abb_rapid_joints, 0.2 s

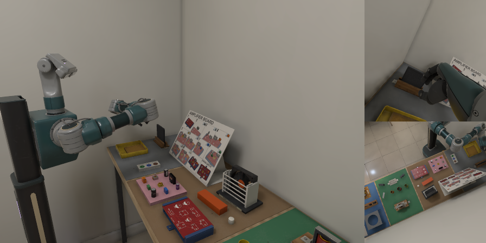R joints 100 6 -97 102 40 -98 115, 570 126 975, 42 4 -91, 87 -30 39, 21, tips 15 28 124, 24 65 125, 6 65 125, -10 40 66, -21 39 60. Torso joints 592. Base. Camera -185 -1053 1415, 65 70 -30, 73 -68 0
MoveAbsJ [100.3,6.2,-97.3,101.8,40.0,-98.2,115.0], vmax, fine, tool0;
g_MoveTo 21.4;
Set_thumb [15.1,28.4,124.3];
Set_index [23.7,64.8,125.4];
Set_middle [5.9,64.7,125.3];
Set_ring [-9.7,40.0,66.2];
Set_little [-21.1,38.9,59.7];
Set_torso [592.0];
Set_base [0.0,0.0,0.0];

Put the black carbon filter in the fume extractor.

MoveAbsJ [99.1,7.6,-95.7,93.2,39.0,-90.8,107.8], vmax, fine, tool0;
g_MoveTo 15.1;
Set_thumb [15.0,31.9,122.9];
Set_index [23.2,62.7,124.8];
Set_middle [6.4,63.4,124.8];
Set_ring [-9.8,40.7,65.5];
Set_little [-21.4,38.6,59.2];
Set_base [0.1,-0.1,0.0];
